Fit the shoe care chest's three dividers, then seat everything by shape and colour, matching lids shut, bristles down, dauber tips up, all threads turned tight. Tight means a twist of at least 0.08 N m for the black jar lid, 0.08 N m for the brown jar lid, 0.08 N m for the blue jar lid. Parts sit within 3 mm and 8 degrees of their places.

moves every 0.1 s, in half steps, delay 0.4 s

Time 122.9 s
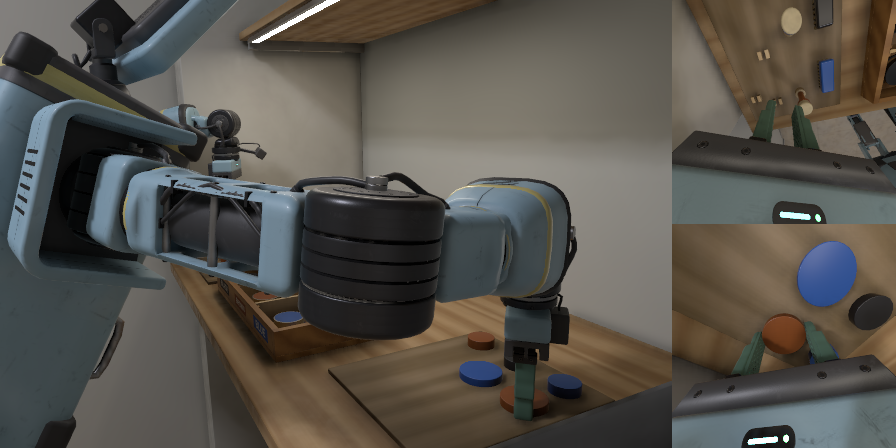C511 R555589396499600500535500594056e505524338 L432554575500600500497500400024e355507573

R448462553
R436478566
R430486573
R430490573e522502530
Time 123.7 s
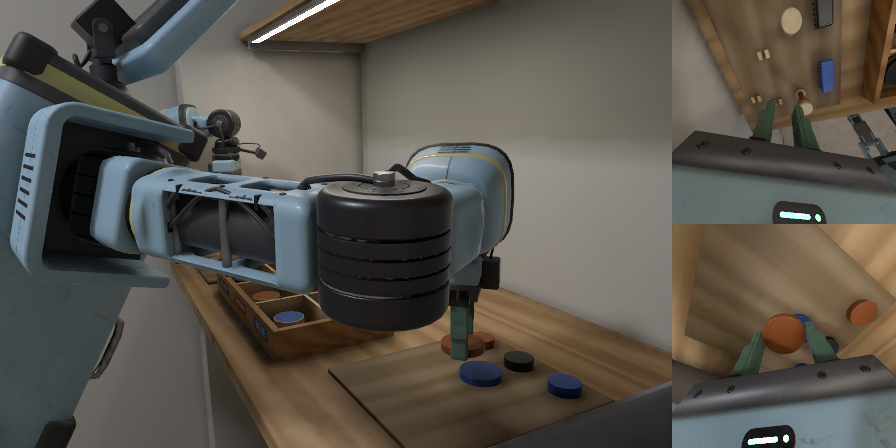C511 R538577413500600500535500594056e508524341 L432554575500600500497500400024e355507573

R428494573e533510573
R428494573e532508576
R430492575
R430492573
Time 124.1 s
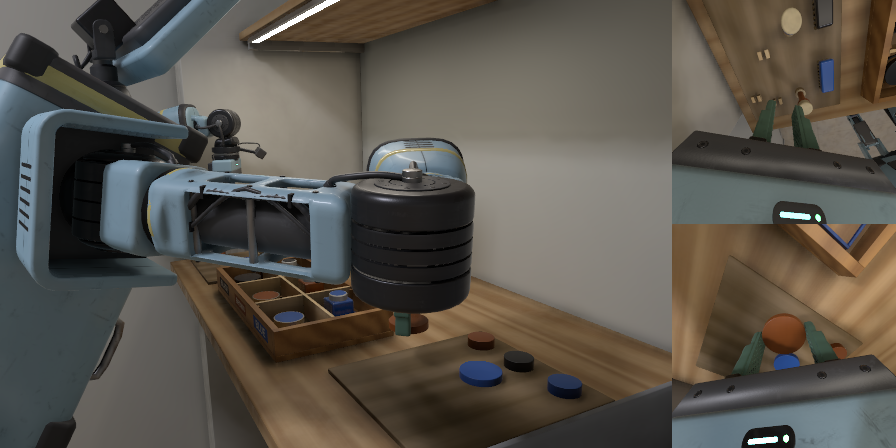C511 R522575429499600500535500594056e514525351 L432554575500600500497500400024e355508573

R428492573
R429492575
R430492575e509498604
R430492573e501494607
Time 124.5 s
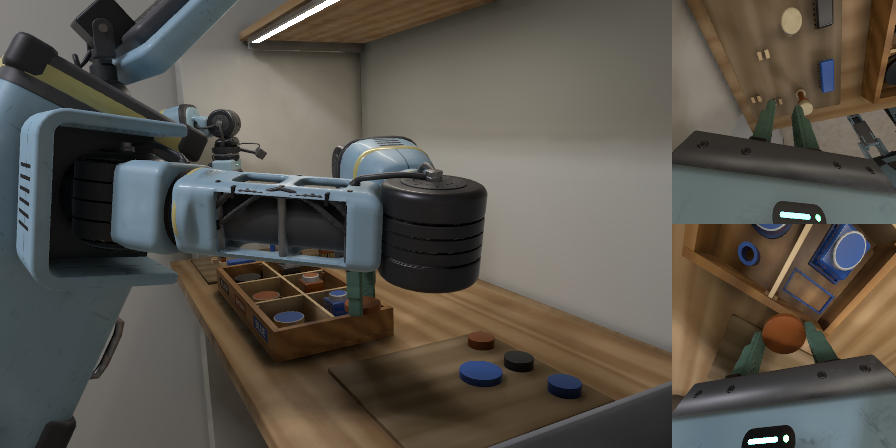C511 R506574445499600500535500594056e521526367 L432554575500600500497500400024e355507573

R428490573e493496608
R428492573e486498606
R428492573
R429496571
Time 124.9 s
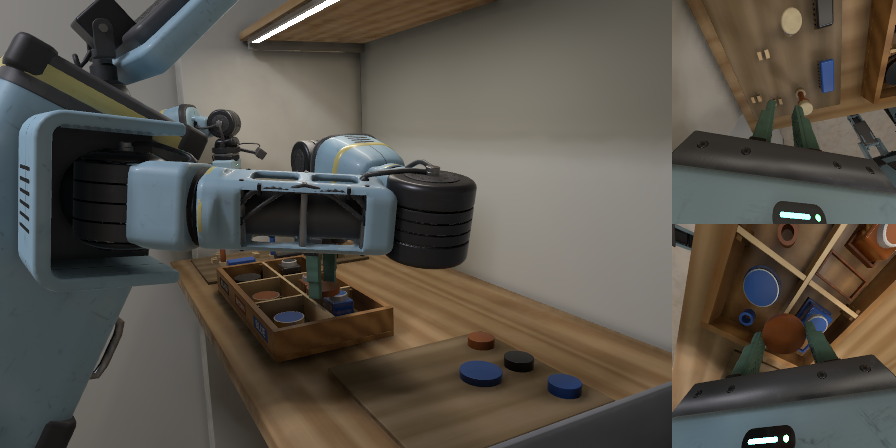C511 R490572462499600500535501594056e524527390 L432554575500600500497500400024e355507573

R436506566
R446520555
R465524537
R483520517
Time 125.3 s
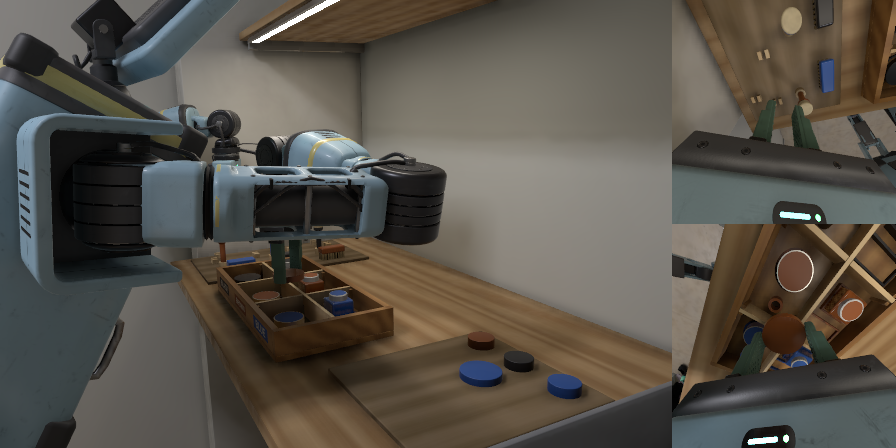C511 R474570478499600500535501594056e521527414 L432554575500600500497500400024e355508573

R494514507
R497508503
hold
hold
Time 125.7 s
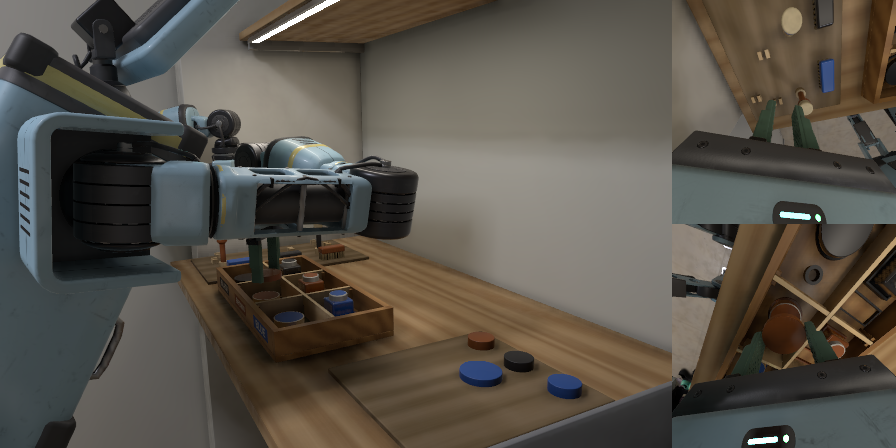C511 R464573487499600500535501594056e515529429 L432554575500600500497500400024e355508573

hold
hold
hold
hold
hold
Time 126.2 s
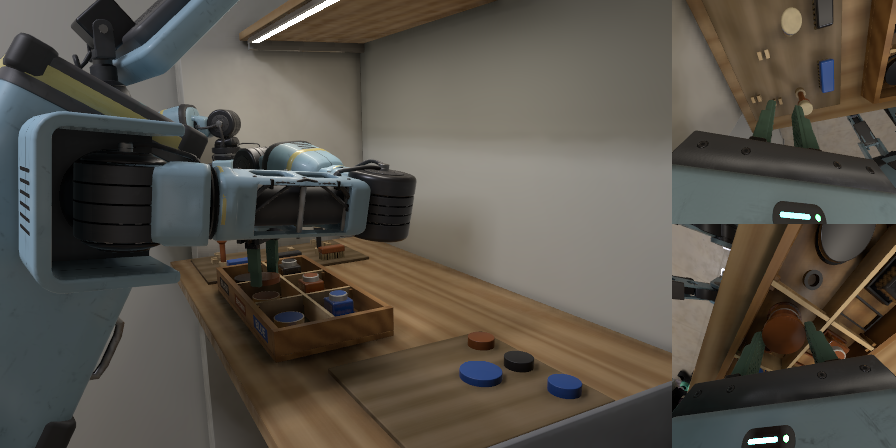C511 R463575488499600500535500594056e514530430 L432554575500600500497500400024e355508573

R500504500502500506500
R502508499504500511500
R502514499506500515500
R504518499506500515500
R502522499
R501522502501500504500
R498520501
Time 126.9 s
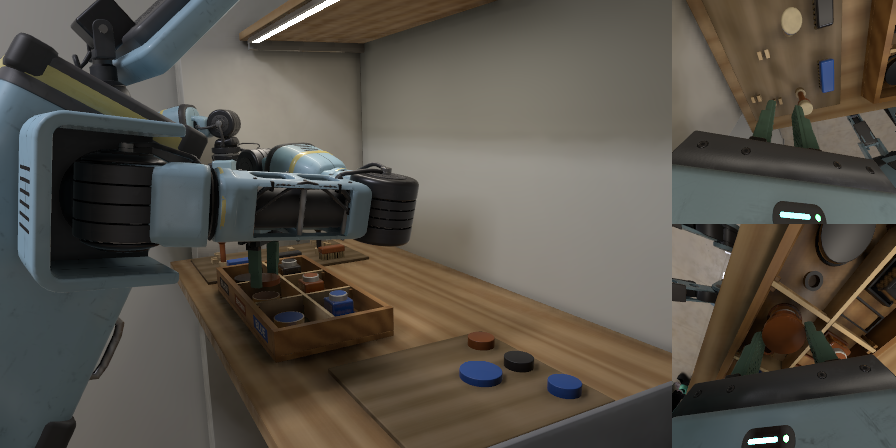C511 R463576488495600502534500594056e515531428 L432554575500600500497500400024e355508573

R500514500
R496508501
R494504502499500498500
R494502502497500493500
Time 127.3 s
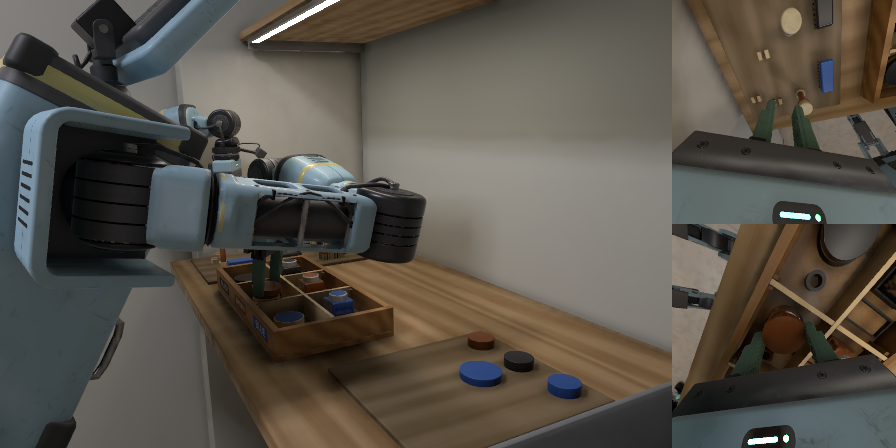C511 R464581488487599504534500594056e516536424 L432554575500600500497500400024e355508573

R499502503495500487500
R502504499494500485500e492482523
R502506499495500487500
hold
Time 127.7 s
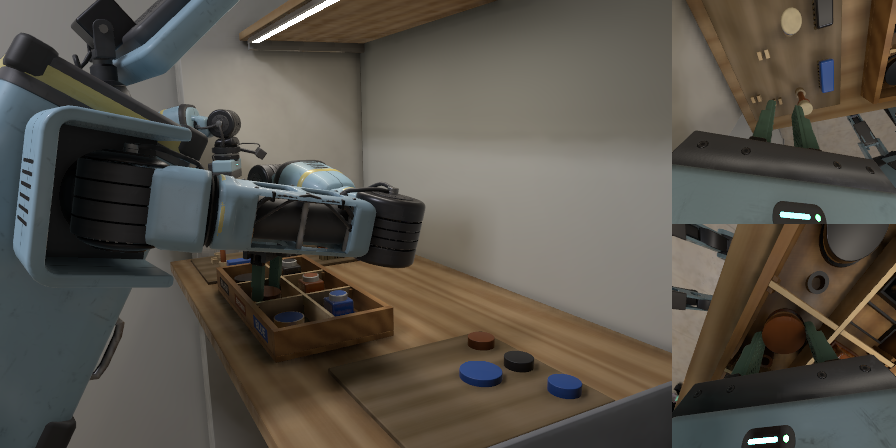C511 R463583489488599504534500594056e516537425 L432554575500600500497500400024e355508573

hold
hold
R500500500500500500510
R500500500500500500506
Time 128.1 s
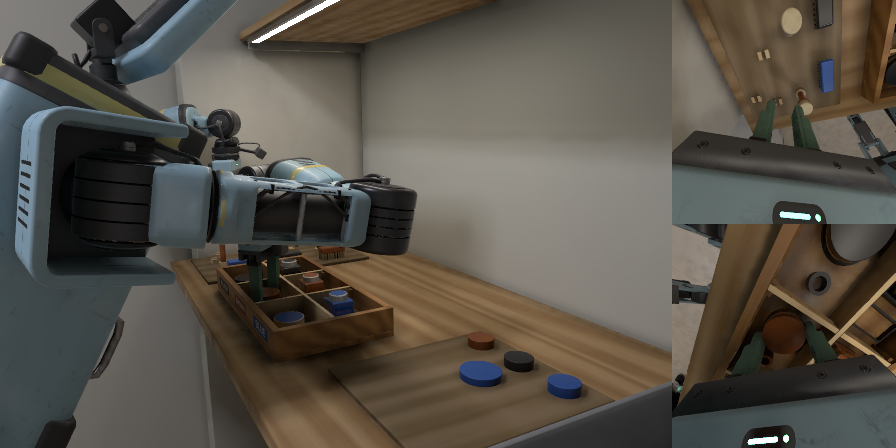C511 R463584489497600500534501594056e514534429 L432554575500600500497500400024e355507573

hold
hold
hold
hold
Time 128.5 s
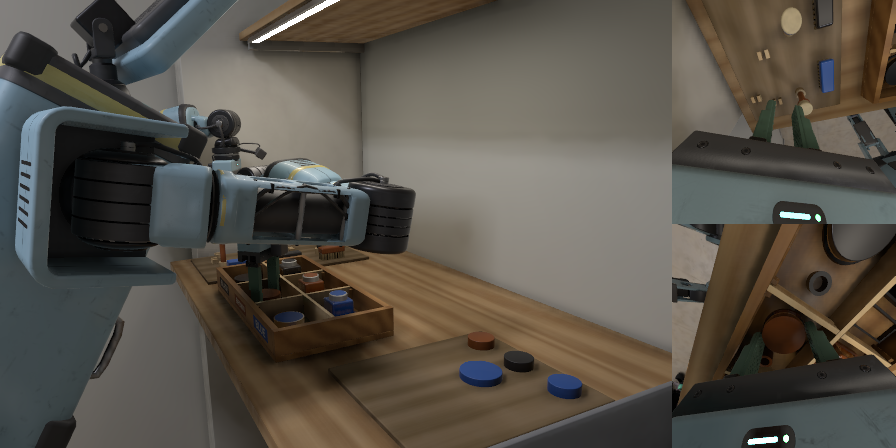C511 R463584489498600500534501594058e514534430 L432554575500600500497500400024e355507573

R500490500
R500482500
R500484500
R499492498499500498500
R500496500
hold
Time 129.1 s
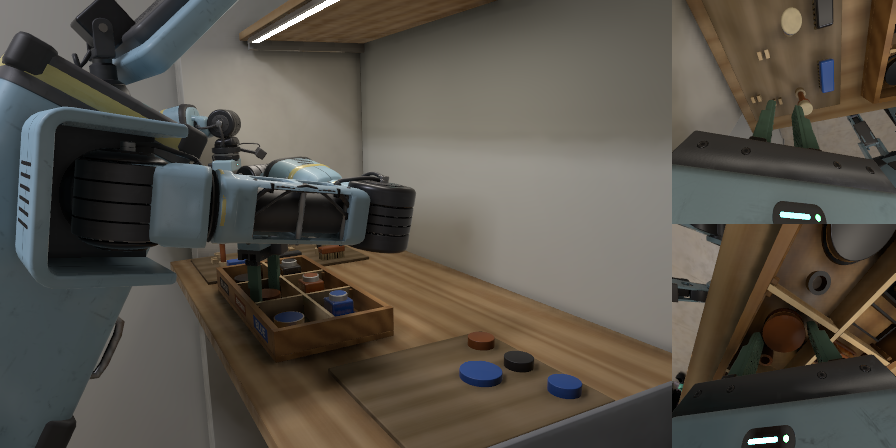C511 R463582489498600500534501594062e514534430 L432554575500600500497500400024e355507573

R500500500
hold
R500500500500500500474
hold
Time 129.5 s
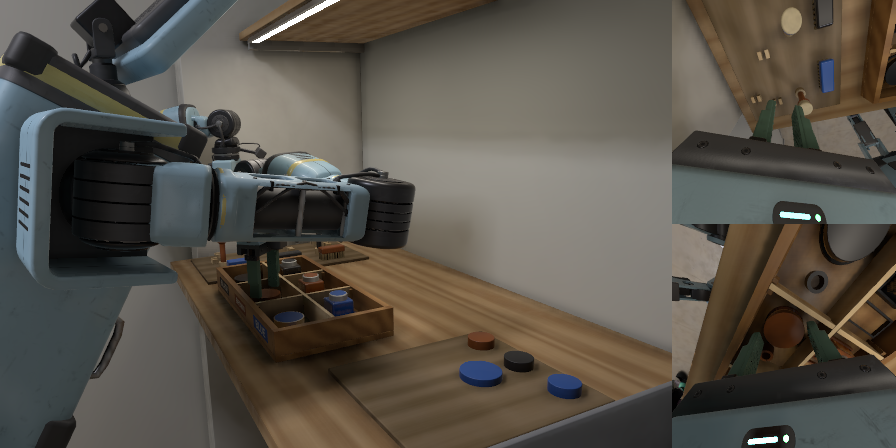C511 R463581489499600500535500594062e514532430 L432554575500600500497500400024e355507573

hold
hold
R500504500
R500510500
R499512498
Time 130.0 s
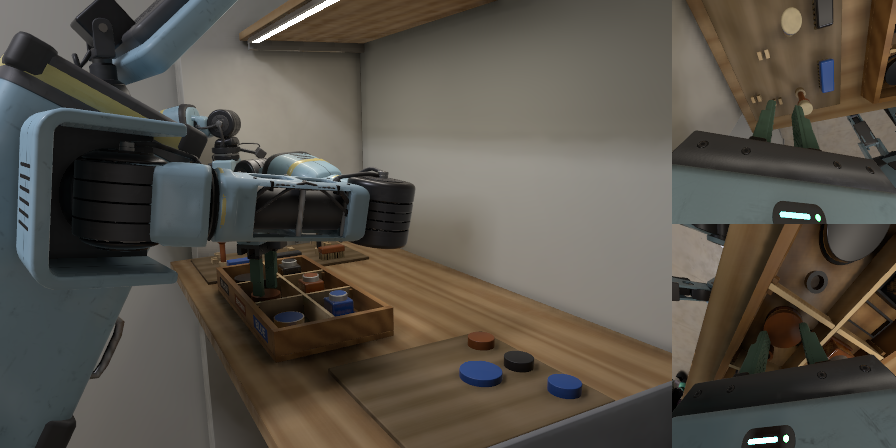C511 R463581489499600500534501594036e514532430 L432554575500600500497500400024e355507573

R499514498
R500520500
R500524500
R499526498
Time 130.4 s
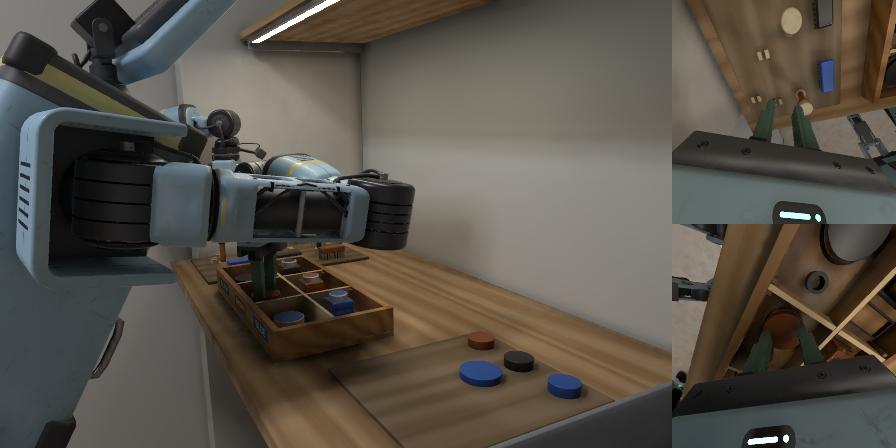C511 R463581489499600500534500594036e514533430 L432554575500600500497500400024e355507573

hold
hold
R500484500
R501466497500500500500
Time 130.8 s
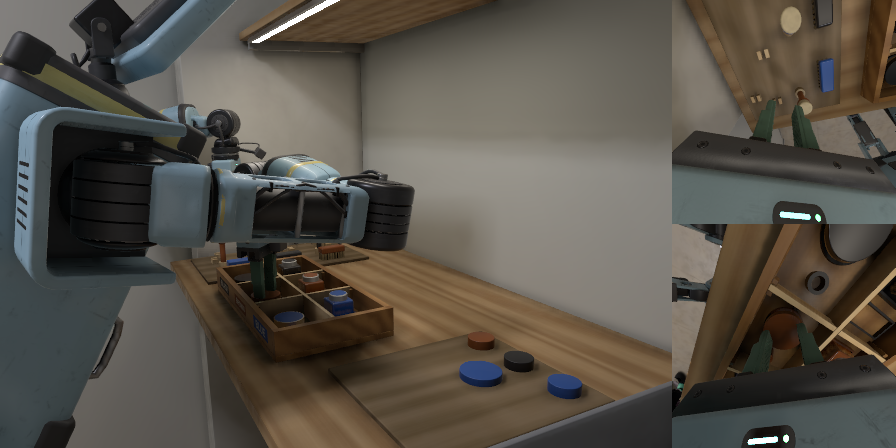C511 R463582489499600500534500594036e514533430 L432554575500600500497500400024e355507573

R508444493
R517432483
R536442466
R556466450e530464434
R568488439e537462408
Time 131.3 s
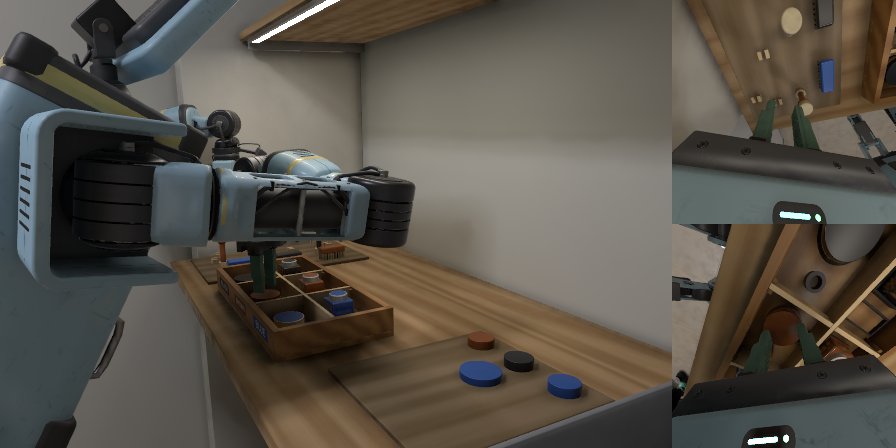C511 R463578489499600500534500594036e514531430 L432554575500600500497500400024e355507573

R573502435e530482402
R574508432e523502399
R574510432e516506397
R574510432
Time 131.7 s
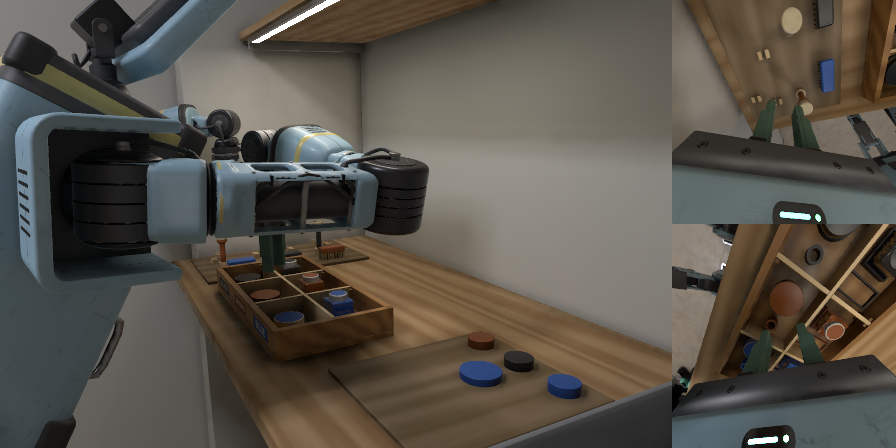C511 R471567482499600501535500594036e519524422 L432554575500600500497500400024e355507573

R574508432
R574508432
R576508431
R576510431
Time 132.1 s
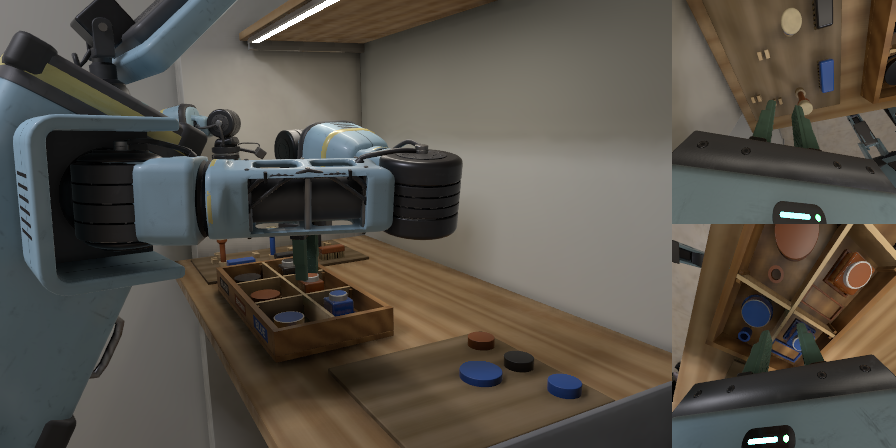C511 R487568467499600501534499594036e524522399 L432554575500600500497500400024e355507573

R574510432498500501500e481496417
R574508432e478492427
R575508434e476494428
R574508432
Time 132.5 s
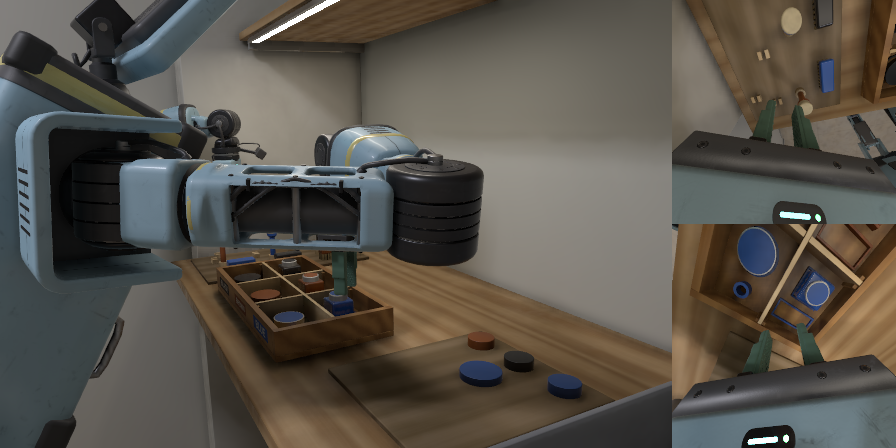C511 R504570452499600501534499594036e523524377 L432554575500600500497500400024e355507573

R574508432
R574508432
R573512435
R567520440
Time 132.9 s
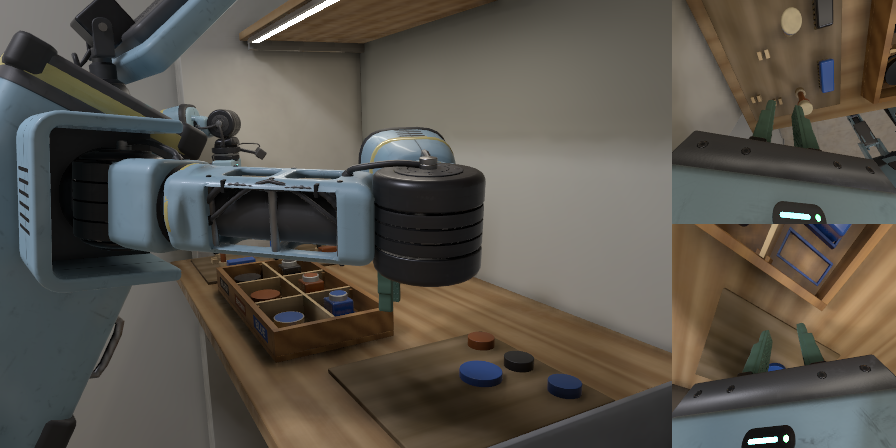C511 R518572439499600500534500594036e519523360 L432554575500600500497500400024e355507573

R558526450
R540526465
R521522481
R508514493
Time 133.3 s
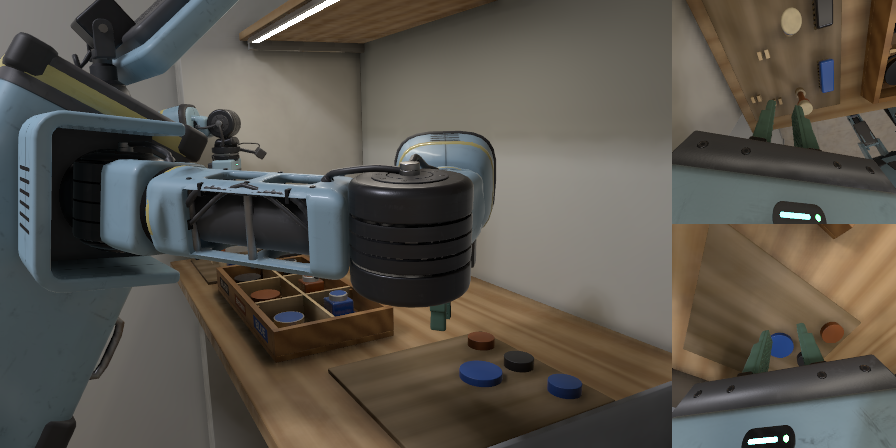C511 R537574422499600500534500594036e513523349 L432554575500600500497500400024e355507573

R504508499
hold
hold
R500500500
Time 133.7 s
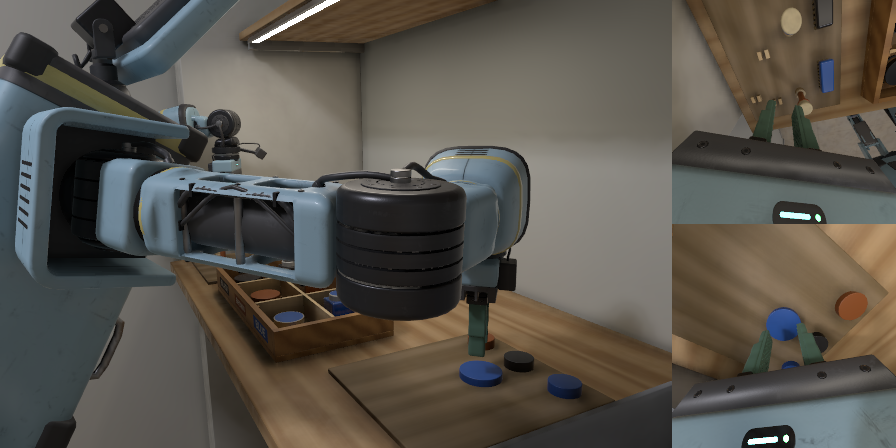C511 R546579414499600500534500594036e511524345 L432554575500600500497500400024e355508573

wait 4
R500500500500500500534
R500502500
R500514500
R500526500
R500534500
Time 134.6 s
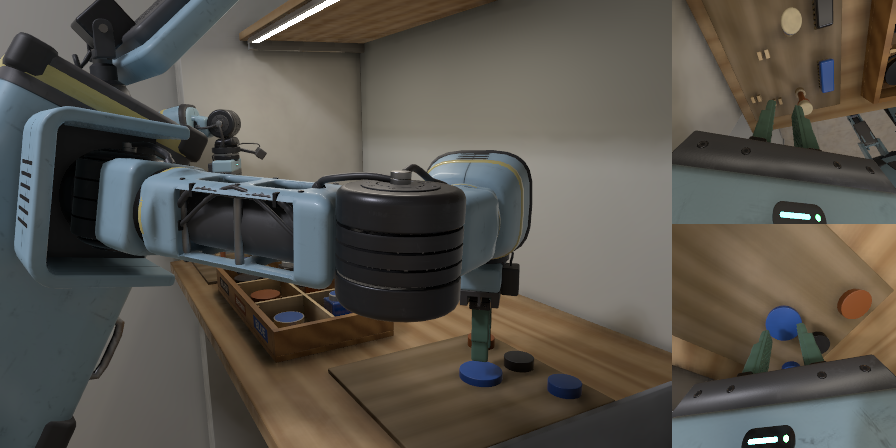C511 R547580414499600500534500594036e511524345 L432554575500600500497500400024e355508573

R500536500
R500526500
R500512500
hold
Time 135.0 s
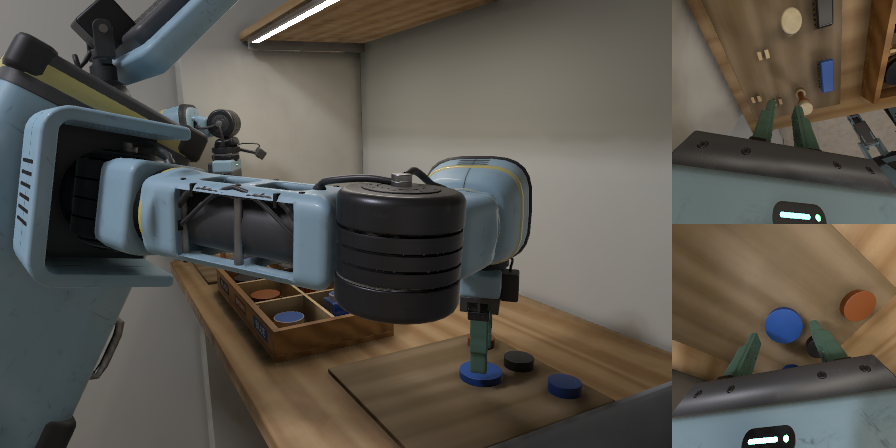C511 R547582414499600500534500594070e511525346 L432554575500600500497500400024e355508573

hold
R500500500
hold
R500500500500500500475
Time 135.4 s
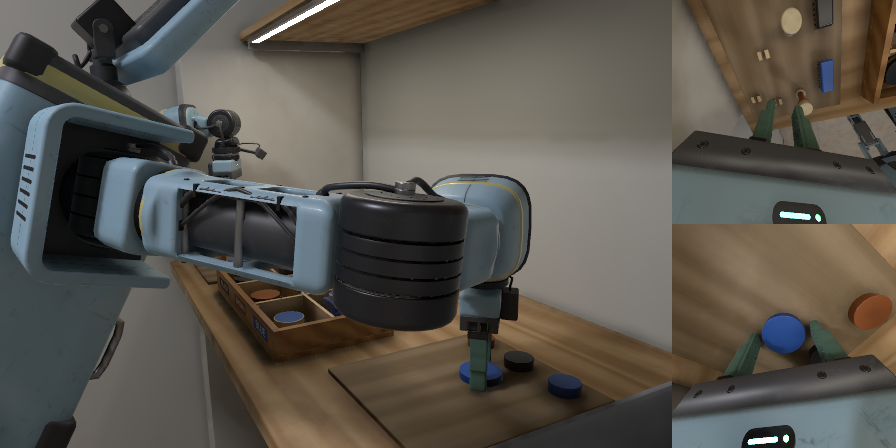C511 R547589414499600500534500594070e511526346 L432554575500600500497500400024e355508573

hold
hold
hold
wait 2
R496486501
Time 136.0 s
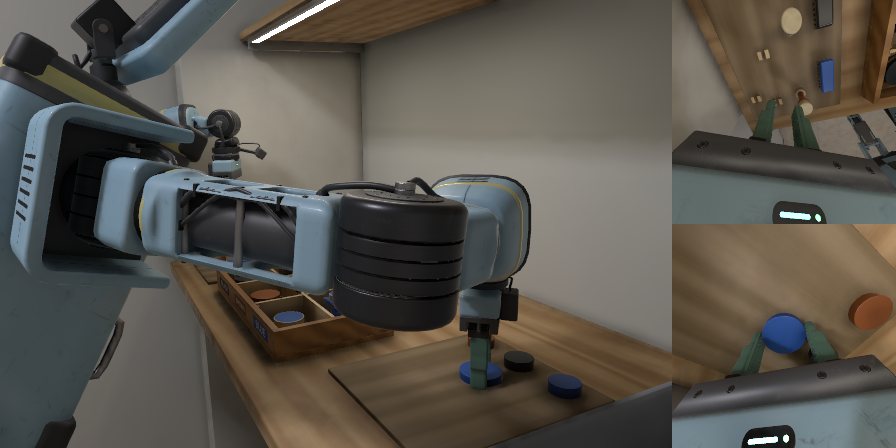C511 R547589414499600500534500594056e511526346 L432554575500600500497500400024e355508573

R490472506
R474458517
R455454528
R437462542
R425476551
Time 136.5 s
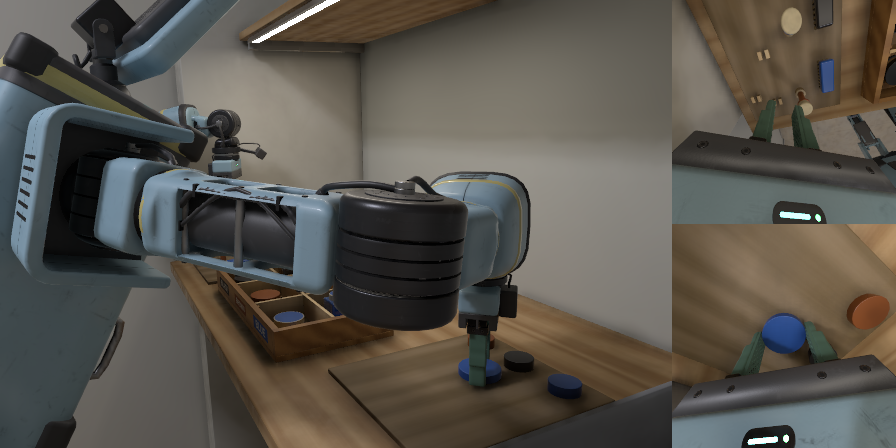C511 R546587414499600500534500594056e511526346 L432554575500600500497500400024e355508573

R420484553e517494528
R418486554
R416486554
R416486554
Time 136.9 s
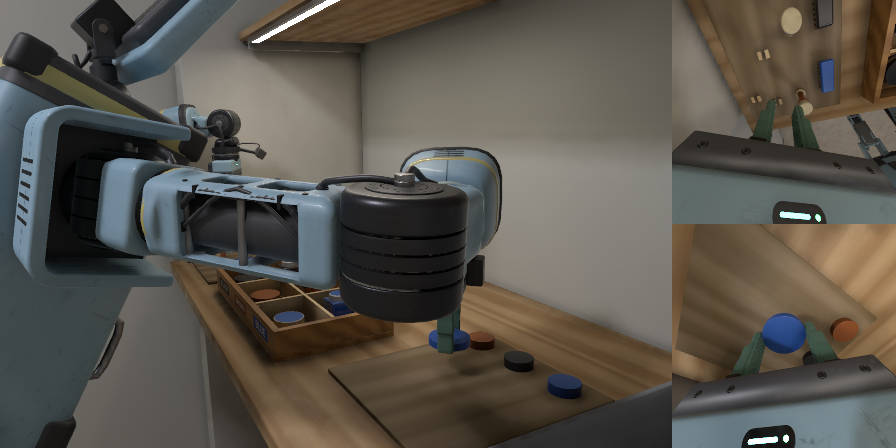C511 R535578421500600500534500594056e512525347 L432554575500600500497500400024e355507573

R419486555
R419486555
R419486555
R418488554
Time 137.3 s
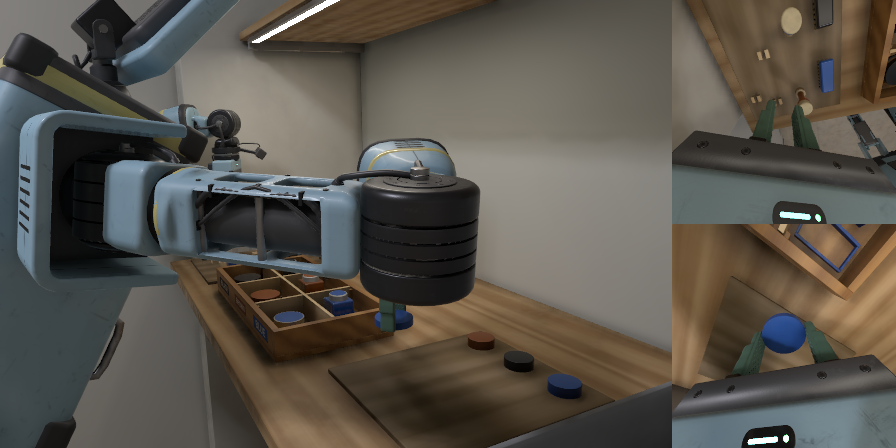C511 R517575433499600500534500594056e516525355 L432554575500600500497500400024e355508573

R416488554e518496590
R418490554e512494596
R427502550e507502590
R437516542
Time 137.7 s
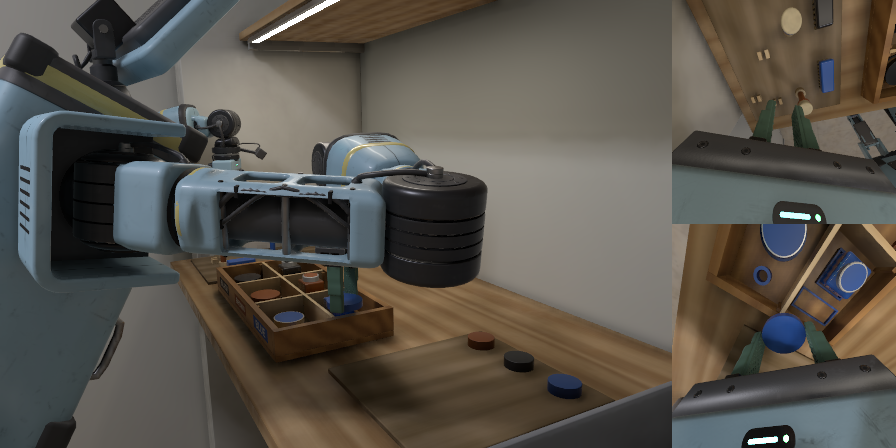C511 R499572445499600500534500594056e522526370 L432554575500600500497500400024e355508573

R459520527
R480520514
R491514506
R496508501
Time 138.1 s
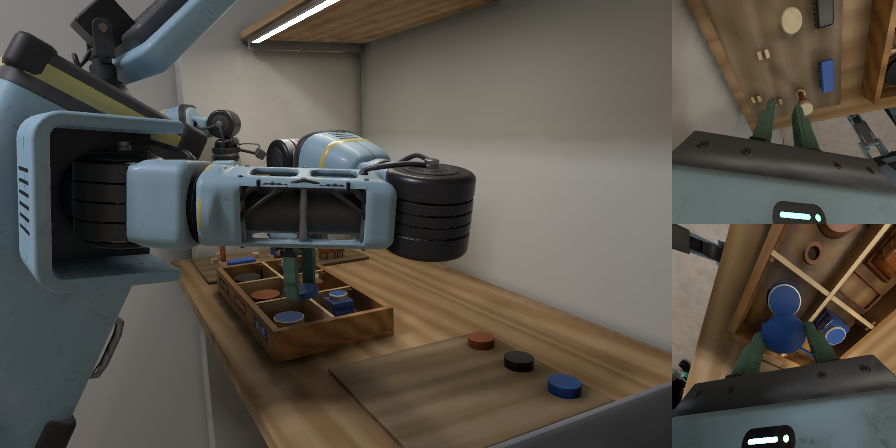C511 R482571456499600500534501594056e524526390 L432554575500600500497500400024e355507573

R498504501
hold
hold
hold
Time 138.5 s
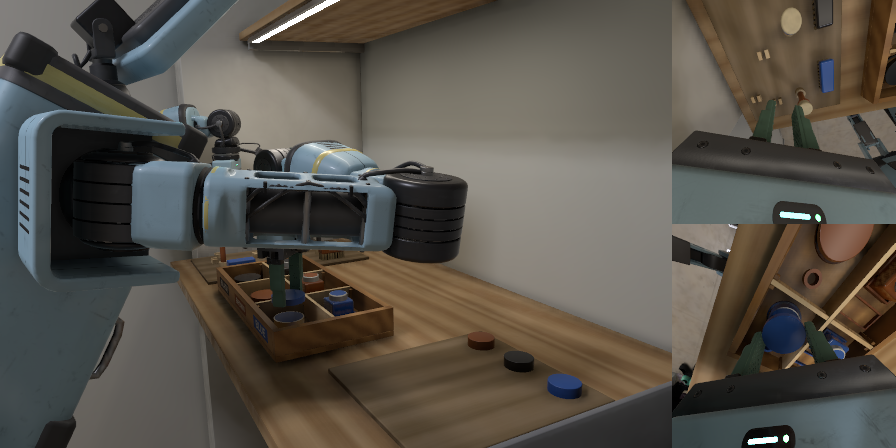C511 R477575459499600500535501594056e524528398 L432554575500600500497500400024e355507573

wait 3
R502506499504500509500
R504514499507500517500
R504526499507500517500
R502530499504500511500
R500524500
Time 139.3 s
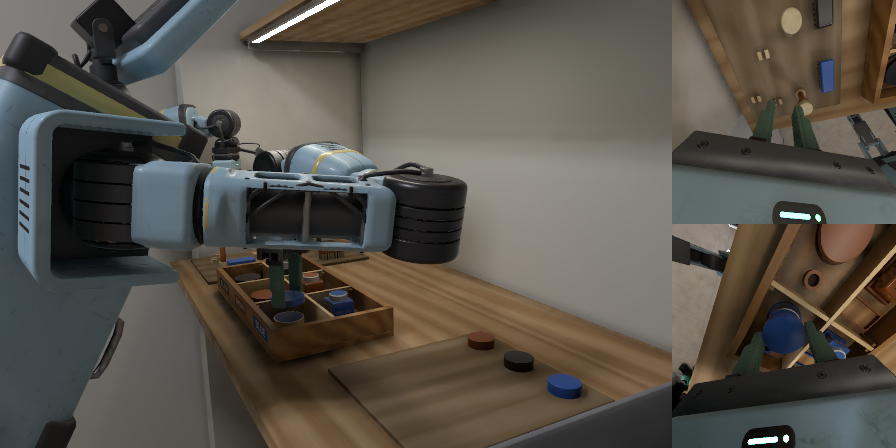C511 R477575459499600500534501594056e524529398 L432554575500600500497500400024e355507573

R498514501
R496508501
R494504502
R496504501498500494500
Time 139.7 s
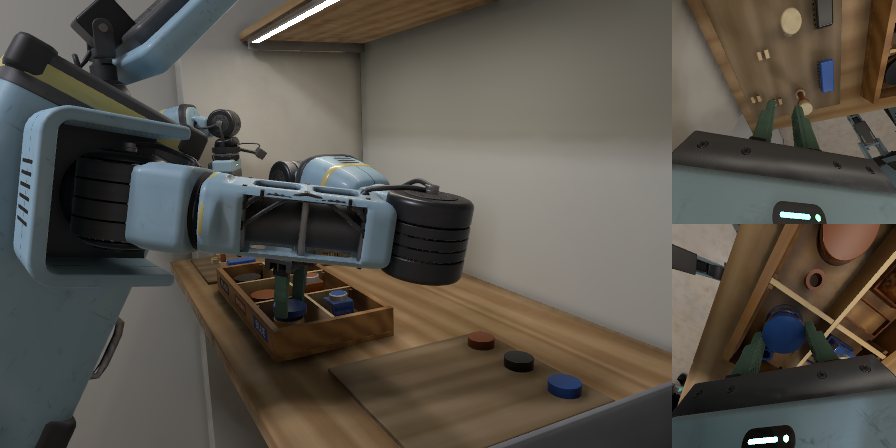C511 R477580459488599504534501594056e524533391 L432554575500600500497500400024e355507573

R498504501495500487500
R501504502494500485500
R503504501495500487500
R502504499
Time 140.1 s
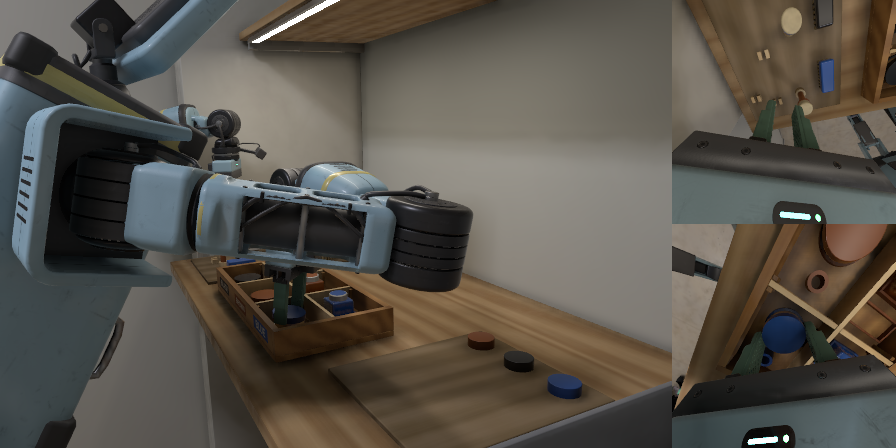C511 R477582459487599504534500594056e523535391 L432554575500600500497500400024e355507573

hold
hold
R500500500499500498510
R500500500499500498506
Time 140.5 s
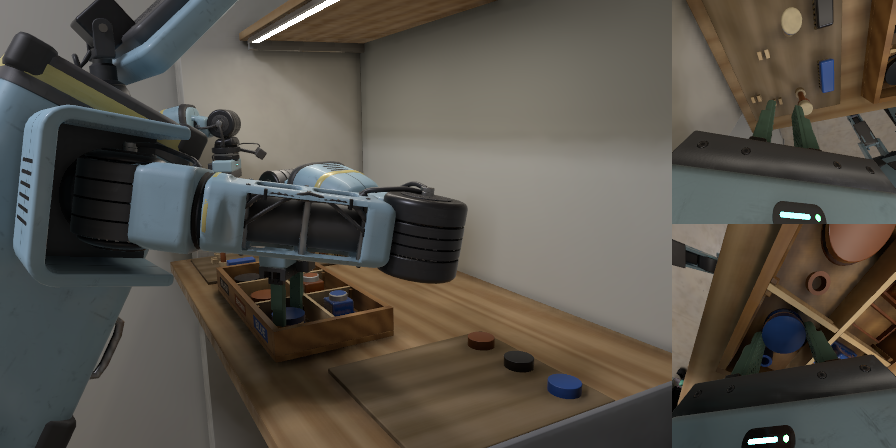C511 R477583459497600500534501594056e523534397 L432554575500600500497500400024e355507573

hold
hold
hold
hold
